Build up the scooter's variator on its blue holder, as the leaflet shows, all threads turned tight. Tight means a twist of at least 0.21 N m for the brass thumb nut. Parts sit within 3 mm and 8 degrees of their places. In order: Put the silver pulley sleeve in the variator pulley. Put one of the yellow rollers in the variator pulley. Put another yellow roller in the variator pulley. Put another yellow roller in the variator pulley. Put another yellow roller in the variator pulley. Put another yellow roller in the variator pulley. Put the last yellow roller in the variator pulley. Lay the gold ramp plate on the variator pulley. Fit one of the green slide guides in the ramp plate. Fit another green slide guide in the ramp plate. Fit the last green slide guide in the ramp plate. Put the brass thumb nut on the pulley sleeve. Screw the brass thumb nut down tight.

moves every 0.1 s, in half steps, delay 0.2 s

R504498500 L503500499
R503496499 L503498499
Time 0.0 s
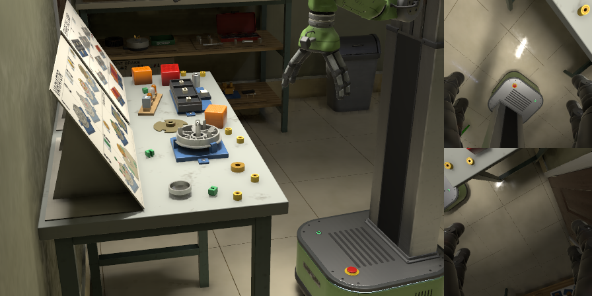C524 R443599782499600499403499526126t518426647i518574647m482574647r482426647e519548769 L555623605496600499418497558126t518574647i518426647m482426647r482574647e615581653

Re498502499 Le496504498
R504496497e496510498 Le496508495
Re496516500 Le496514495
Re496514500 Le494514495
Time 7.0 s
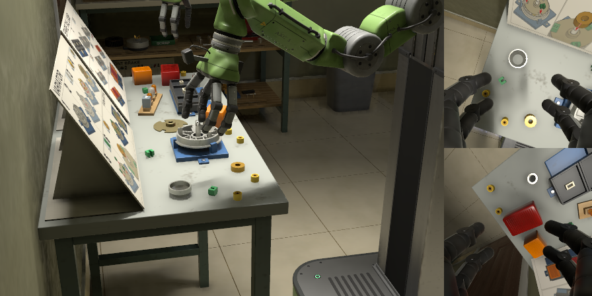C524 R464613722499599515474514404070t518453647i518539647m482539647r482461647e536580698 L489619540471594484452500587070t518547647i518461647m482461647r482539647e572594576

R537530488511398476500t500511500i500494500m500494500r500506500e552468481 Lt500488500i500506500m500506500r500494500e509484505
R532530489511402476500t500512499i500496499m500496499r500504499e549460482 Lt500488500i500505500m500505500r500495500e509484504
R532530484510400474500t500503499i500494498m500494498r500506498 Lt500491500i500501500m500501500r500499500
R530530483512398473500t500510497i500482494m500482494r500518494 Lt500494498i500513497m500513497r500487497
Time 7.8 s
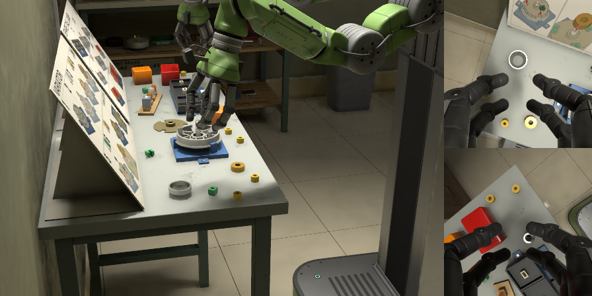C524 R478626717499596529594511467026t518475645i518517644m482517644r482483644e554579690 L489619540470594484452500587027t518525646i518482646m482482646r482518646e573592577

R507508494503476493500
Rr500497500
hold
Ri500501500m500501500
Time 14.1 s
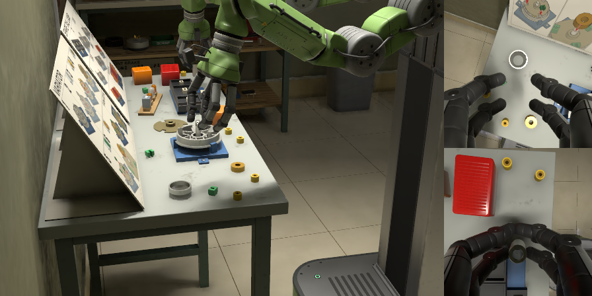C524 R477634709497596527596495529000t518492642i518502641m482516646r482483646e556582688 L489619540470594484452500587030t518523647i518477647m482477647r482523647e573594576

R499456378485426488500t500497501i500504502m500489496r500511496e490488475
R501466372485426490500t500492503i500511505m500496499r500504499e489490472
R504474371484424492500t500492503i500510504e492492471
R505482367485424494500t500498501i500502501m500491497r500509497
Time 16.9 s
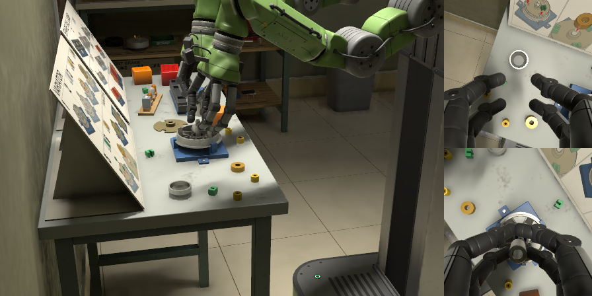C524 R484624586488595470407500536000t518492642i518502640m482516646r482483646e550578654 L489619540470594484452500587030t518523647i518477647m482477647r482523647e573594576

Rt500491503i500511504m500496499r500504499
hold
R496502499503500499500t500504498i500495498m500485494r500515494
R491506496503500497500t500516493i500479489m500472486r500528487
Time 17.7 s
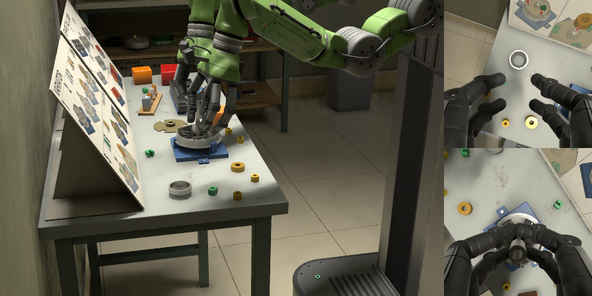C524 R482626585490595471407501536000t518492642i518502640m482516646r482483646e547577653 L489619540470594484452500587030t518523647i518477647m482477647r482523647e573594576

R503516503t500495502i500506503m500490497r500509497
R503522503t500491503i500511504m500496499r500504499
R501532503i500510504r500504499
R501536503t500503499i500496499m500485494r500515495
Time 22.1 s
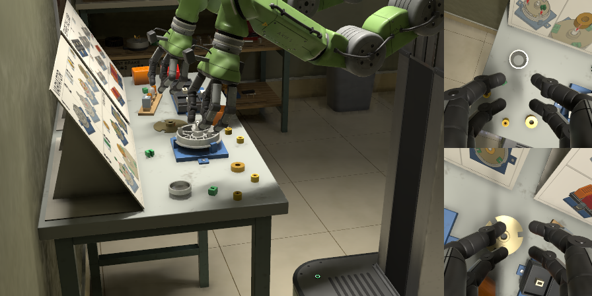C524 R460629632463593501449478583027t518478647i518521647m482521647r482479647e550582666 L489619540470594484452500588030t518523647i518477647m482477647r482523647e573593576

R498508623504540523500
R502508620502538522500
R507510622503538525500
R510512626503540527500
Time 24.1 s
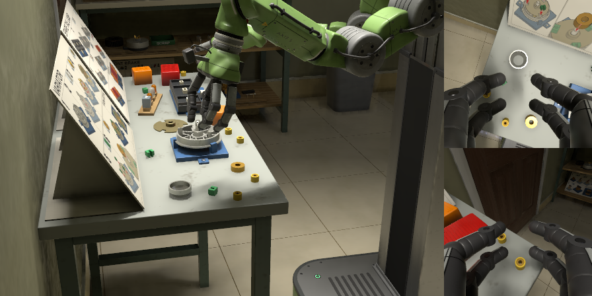C524 R483638739432542559566500575027t518478647i518521647m482522647r482479647e600606684 L489619540470594484452500587030t518523647i518477647m482477647r482523647e572594576

hold
R501506503
R502516505
R502528505
R500536504
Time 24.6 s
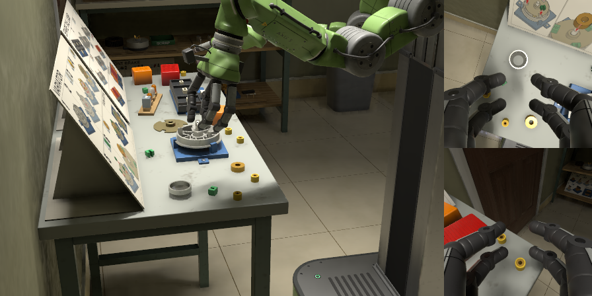C524 R482639739432542560566500575027t518478647i518521647m482522647r482479647e600606684 L489619540470594484452500588030t518523647i518477647m482477647r482523647e572594576

R500536504
R501534503
R502526501
R503518499
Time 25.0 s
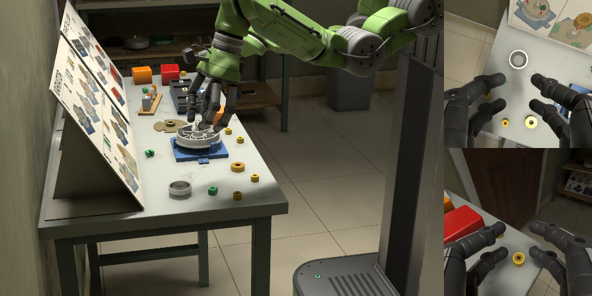C524 R482645740432542560566500575027t518478647i518521647m482522647r482479647e599608684 L489619540470594484452500588030t518523647i518477647m482477647r482523647e572594576

hold
hold
R502498501
Rt500505500i500494500m500494500r500506500
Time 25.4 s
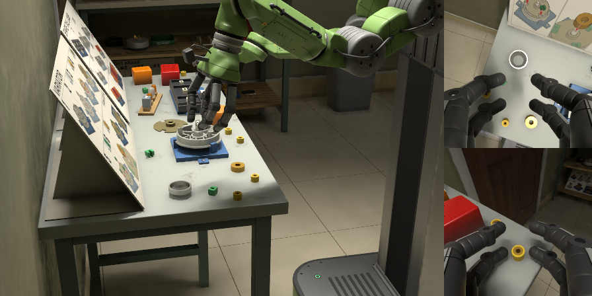C524 R482650740432542560566500575027t518478647i518521647m482522647r482479647e599608684 L489619540470594484452500588030t518523647i518477647m482477647r482523647e572594576

hold
Rt500505500i500494500r500506500
Rt500501500i500497499m500498499r500502499
Rt500506498i500490496m500490496r500510496
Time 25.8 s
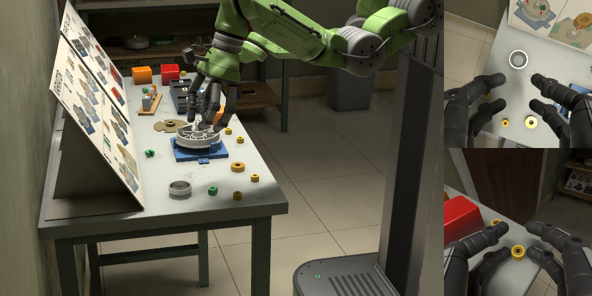C524 R482650740432542560566500575018t518482647i518517647m482517647r482483647e599608684 L489619540470594484452500587030t518523647i518477647m482477647r482523647e572594576

Rt500512495i500482492m500481492r500518492
Rt500516493i500478489m500476489r500524489
Rt500510495i500486493m500478490r500522490
R502494501t500503499i500495498m500484494r500517493
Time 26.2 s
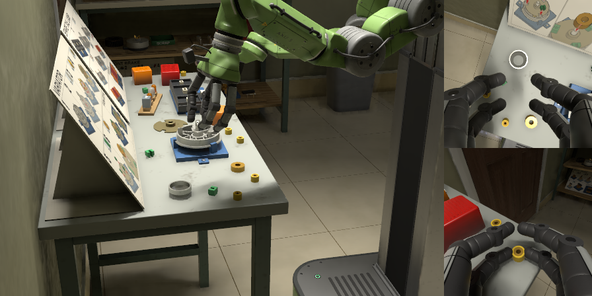C524 R482650740432542560566500575000t518491643i518504642m482514646r482486646e599608684 L489619540470594484452500587030t518523647i518477647m482477647r482523647e572594576

R502486501t500493503i500512505m500500501r500500501
R502484501
Rr500500501
Rt500498501
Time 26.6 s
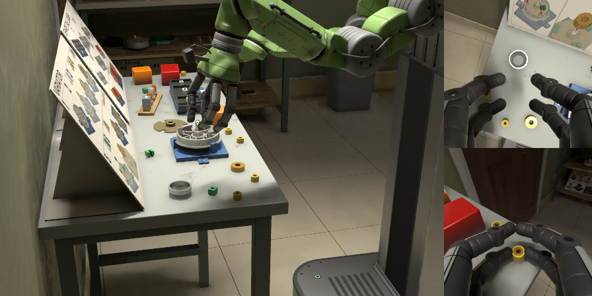C524 R482648740432542560566500575003t518489645i518507644m482515647r482485647e599608684 L489619540470594484452500587030t518523647i518477647m482477647r482523647e572594576

Rt500500501i500501501m500498500
Rr500502499
R501498503497502497500r500503499
R499494502491502490500m500497500
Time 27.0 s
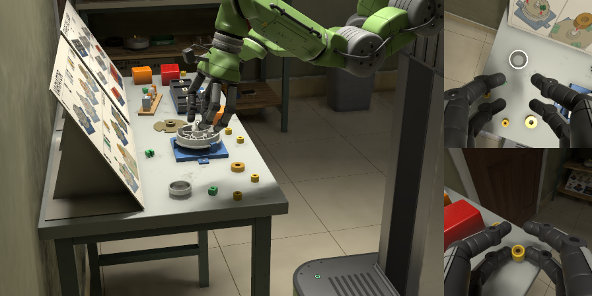C524 R482648740432542560566500575013t518485647i518515647m482516647r482484648e599608684 L489619540470594484452500587030t518523647i518477647m482477647r482523647e572594576

R491486496483502483500m500497499r500503499
R482474487474504479500
R469462465467508481500
R456454436466512487500m500497499r500504499
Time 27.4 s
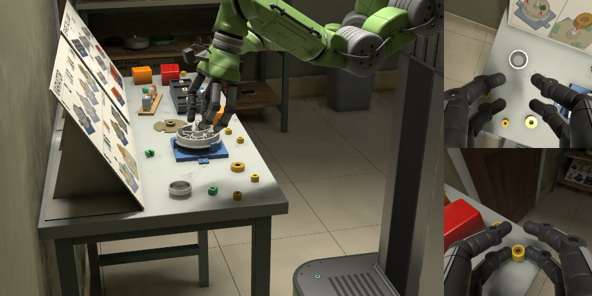C524 R481646740437552557567501574013t518486647i518514647m482515648r482484647e596606684 L489619540470594484452500587030t518523647i518477647m482477647r482523647e572594576

R452454413467516492500r500504499
R455462399468518494500m500496498r500504498
R459472395470520495500r500504498
R463482394470520495500
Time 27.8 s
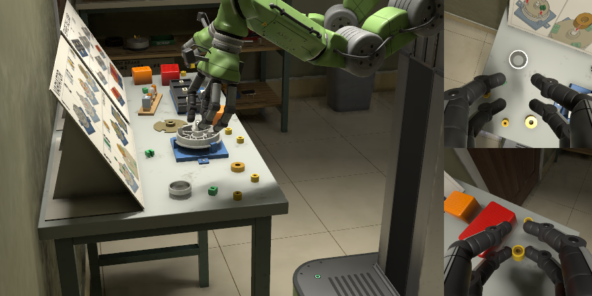C524 R472638726446569548574512566013t518486647i518514647m482515647r482485647e584603687 L489619540470594484452500587030t518523647i518477647m482477647r482523647e572594576

R468488394470520495500
R469494390470522495500m500496499
R470496386472524494500r500505499
R472500382472524494500m500495499r500505499
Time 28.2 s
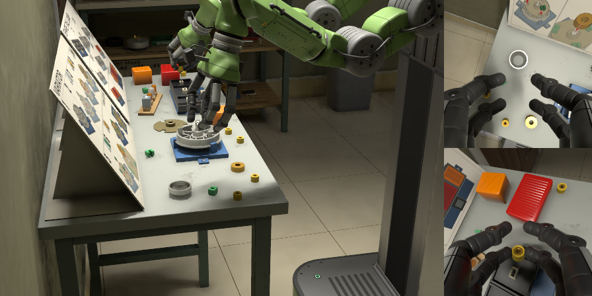C524 R465635703455580539583521552013t518486647i518514647m482515647r482485647e571599686 L489619540470594484452500587030t518523647i518477647m482477647r482523647e573594576

R476502382473524492500m500495498r500505498
R478506383471524491500
R479506385474524490500r500505498
R482510390476524491500m500494498
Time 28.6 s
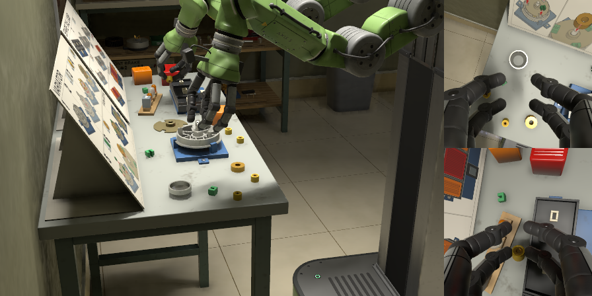C524 R459636679465588531592525532013t518486647i518514647m482515647r482485647e557595679 L489619540470594483452500587030t518523647i518477647m482477647r482523647e573594576

R486510390476524491500
R487514386476524489500r500506498
R489516382476526489500
R490518381476528489500
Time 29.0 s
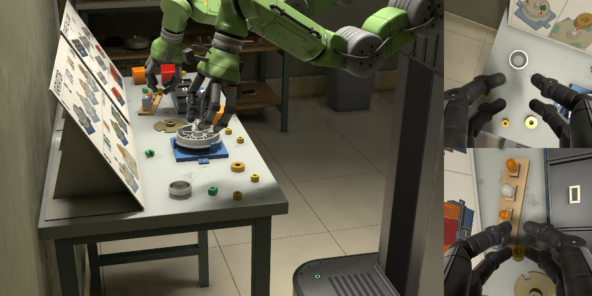C524 R455639655476595521597522511013t518486647i518514647m482515647r482485647e544589671 L489619540470594484452500587030t518523647i518477647m482477647r482523647e573594576

R493520382479526488500
R498520388481526488500
R506524393481526488500m500493498
R514530394482526487500
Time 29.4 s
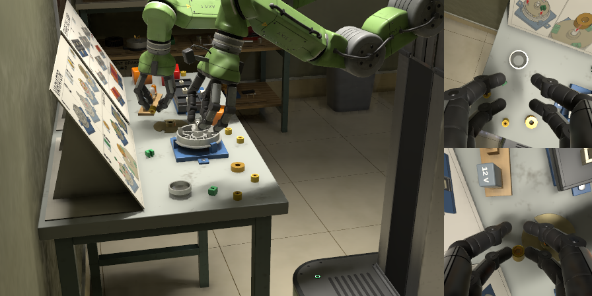C524 R453643630488599511599513489013t518486647i518514647m482515647r482485647e532581660 L489619540470594484452500587030t518523647i518477647m482477647r482523647e573594576

R519532411483522489500r500507498
R521532439486516492500
R518530470491510496500
R510520495
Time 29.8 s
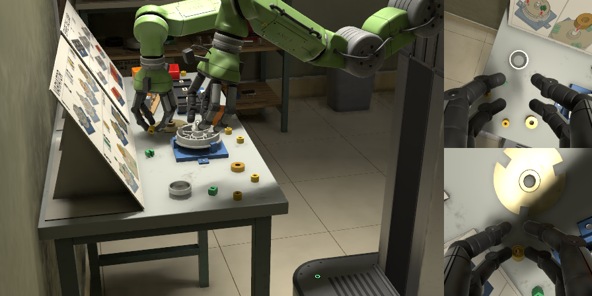C524 R456649610498600501596502471013t518486647i518514647m482515647r482485647e523570649 L489619540470594484452500587030t518523647i518477647m482477647r482523647e573594576

R505510508
R507504511m500493498
R505504510
R503502508
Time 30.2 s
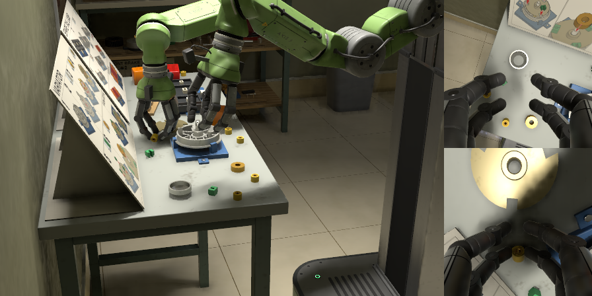C524 R458653608499600499595500468013t518486647i518514647m482515647r482485647e522569647 L489619540470594484452500588030t518523647i518477647m482477647r482523647e573594576

hold
Rm500493498r500508498
hold
Rt500498500i500503500m500496498r500505498
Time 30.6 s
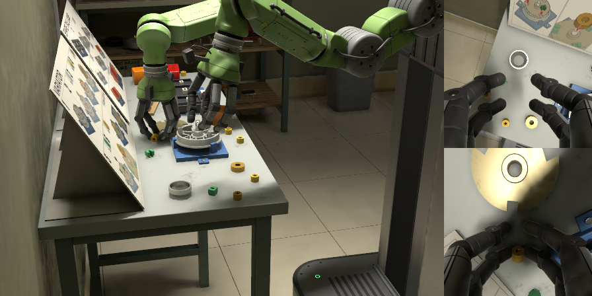C524 R458653608499600499595500469013t518486647i518514647m482514647r482485647e523570648 L489619540470594484452500587030t518523647i518477647m482477647r482523647e573594576

Rt500493500i500508500m500501499r500500498
Rt500494500i500509500m500502499r500499498
Rt500495500i500509500m500502499r500497498
Rt500497500i500507500m500502499r500497499
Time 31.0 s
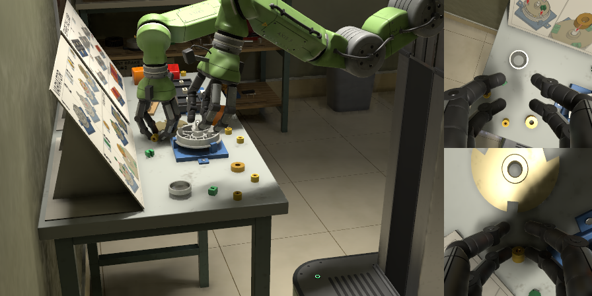C524 R458653608499600499595500469019t518482647i518517646m482516646r482485646e523570648 L489619540470594484452500587030t518523647i518477647m482477647r482523647e573594576

Rt500497500m500503500r500496500
Rm500504501r500496502
Ri500501500
Rt500503499i500498499m500497499r500502500
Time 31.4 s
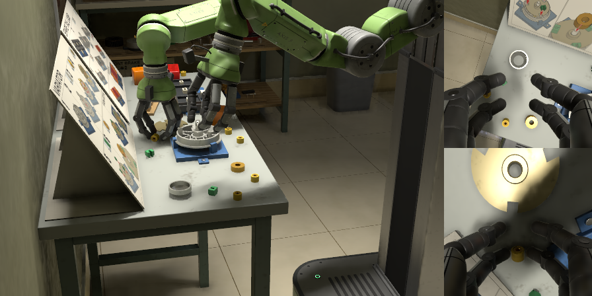C524 R458653608499600499595500469030t518478646i518524646m482519646r482481645e523570648 L489619540470594484452500588030t518523647i518477647m482477647r482523647e573594576

Rt500508498i500490498m500490497r500510497
Rt500512496i500483495m500483494r500516494
Rt500510497r500514495
Rt500494502i500505502m500508502r500493502
R505496504m500510503r500492503
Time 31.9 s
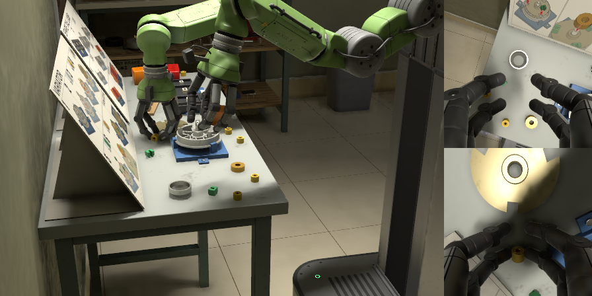C524 R458654608499600499595500469009t518487644i518513643m482514644r482485645e523570648 L489619540470594484452500587030t518523647i518477647m482477647r482523647e573594576

R507496505m500510503r500491502
Ri500504502m500504501r500497501
Rm500501500r500499500
R503498503r500502500
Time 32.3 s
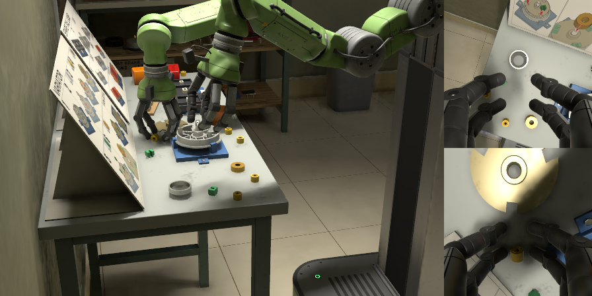C524 R458653608499600498595500469024t518480646i518520646m482522647r482478647e523571648 L489619540470594484452500587030t518523647i518477647m482477647r482523647e573594576

Rm500499499
R503492503m500499500
R503484503i500501500m500499500
R503474503501492503500
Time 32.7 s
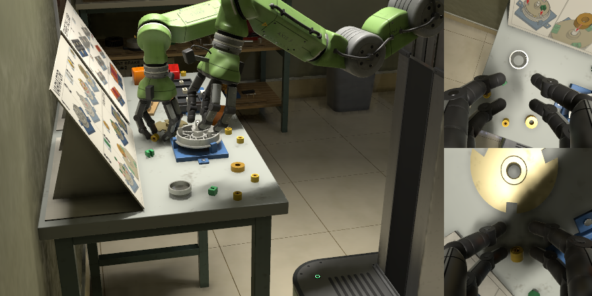C524 R458653608499600499595500469025t518479646i518521647m482522646r482479647e523571648 L489619540470594484452500587030t518523647i518477647m482477647r482523647e573594576

R501468503502478505500
R499470502507456509500i500499500m500499500
R496476500511434515500i500499500
R494482498517418517500e520502493 Le496502499
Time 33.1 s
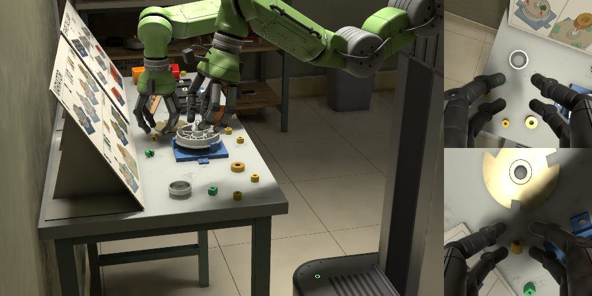C524 R458648609497600500598503479026t518479646i518521647m482521647r482479647e525573649 L489619540470594484452500588030t518523647i518477647m482477647r482523647e573594576

R491486495521408519500
R490490492527402519500
R493498491532400518500
R494500487533404515500
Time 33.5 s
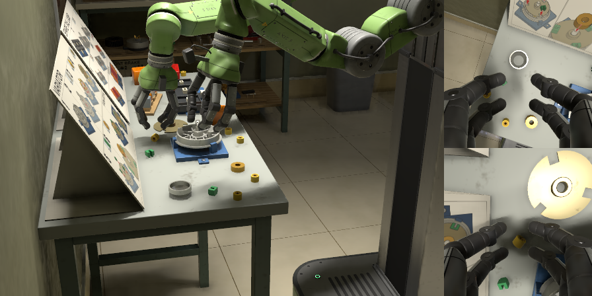C524 R455645608483598506591514538025t518479646i518520647m482521647r482479647e529574647 L489619540470594484452500587030t518523647i518477647m482477647r482523647e573594576

R498504489534416513500
R499510491528434511500
R501520496519456507500
R503520499509476504500
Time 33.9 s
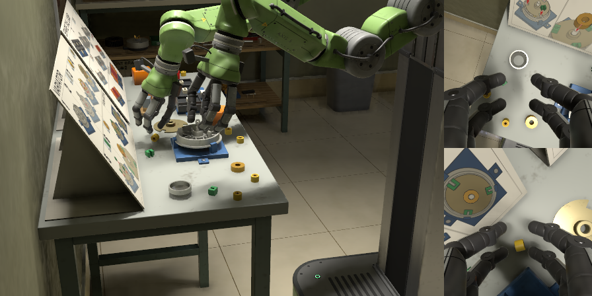C524 R453646605467594513548505588025t518479646i518520647m482521647r482479647e534576645 L489619540470594484452500587030t518523647i518477647m482477647r482523647e573594576

R504520501
R501512503t500504500i500495500m500495500r500506500
hold
Rt500504500i500495500m500495500r500506499
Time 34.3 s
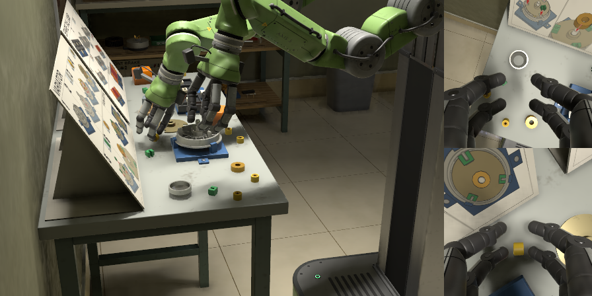C524 R453650604463592514534500594025t518479646i518520647m482520647r482479647e536578644 L489619540470594484452500588030t518523647i518477647m482477647r482523647e573594576

Rt500504500i500496500m500496500r500504499
Rt500503499i500495498m500495498r500506498
Rt500511496i500484493m500484493r500517493
Rt500517492i500475487m500474487r500526487
